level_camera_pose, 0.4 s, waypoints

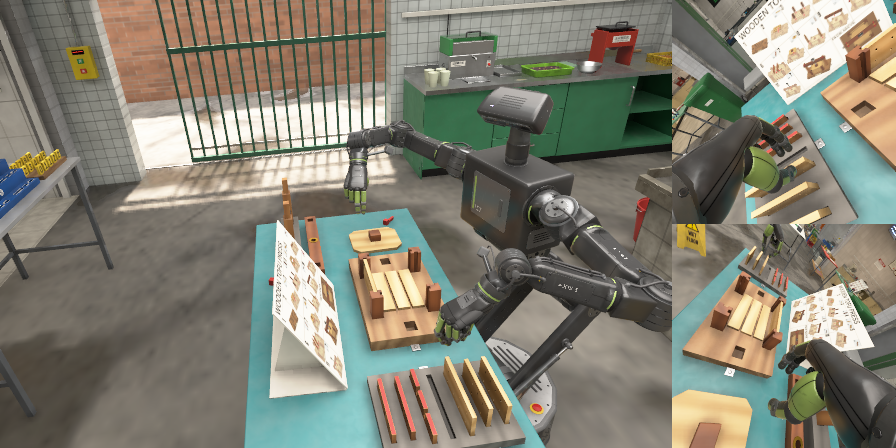R 47 705 1353, -1 100 0, -15 0 -99, 46, tips 15 16 124, 24 77 125, 6 77 125, -10 40 66, -21 39 59. L 232 758 775, 0 100 1, 99 0 12, 20, tips 15 -29 124, 23 -64 126, 6 -64 126, -10 -40 66, -21 -39 60. Base. Camera 903, -3 49 87, 100 6 0
R512676588499600500485500401046t500500500i500500500m500500500r500500500l500500500 L558690444500600501599500512020t500500500i500500500m500500500r500500500l500500500 B500500500

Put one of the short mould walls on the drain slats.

L569696426500600500599500512020r500500499
